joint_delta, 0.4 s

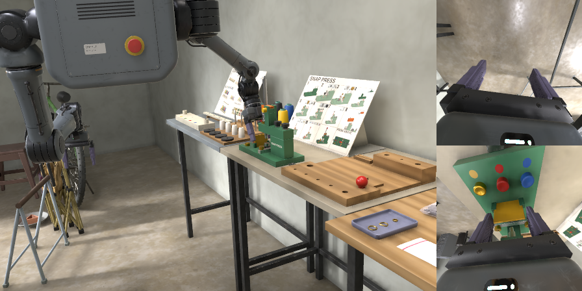R joints 90 0 129 79 48 32 -7, 387 -506 864, -41 -10 -91, 25 -97 0, 70. L joints 7 0 -4 95 2 -102 2, 469 220 821, 0 0 -100, 0 100 0, 94. Torso joints 478. Base. Camera -1126 -71 1268, 95 -16 -26, -19 -98 -7

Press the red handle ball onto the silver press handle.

R515496494504508511501500 L500500500500500500500500 B500500500
